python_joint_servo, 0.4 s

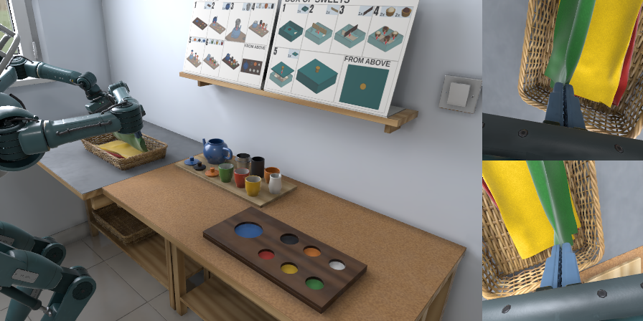R joints 96 25 -89 94 -101 81 -21, 535 -50 113, 34 9 -94, 94 0 34, 2. L joints 114 41 -113 102 -88 65 -30, 531 163 112, 34 -10 -94, -94 -2 -34, 2. Torso joints 264. Base. Camera -216 -1360 631, 66 64 -40, 70 -72 1
right.servo_j([1.673, 0.435, -1.552, 1.635, -1.767, 1.414, -0.366])
right.gripper.move(0.002)
left.servo_j([1.994, 0.714, -1.973, 1.780, -1.538, 1.129, -0.517])
left.gripper.move(0.002)
torso.move(0.264)
base.move(0.000, 0.000, 0.000)

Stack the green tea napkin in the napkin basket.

right.servo_j([1.655, 0.455, -1.565, 1.703, -1.794, 1.405, -0.315])
right.gripper.move(0.000)
left.servo_j([1.987, 0.735, -1.988, 1.843, -1.579, 1.115, -0.457])
left.gripper.move(0.000)
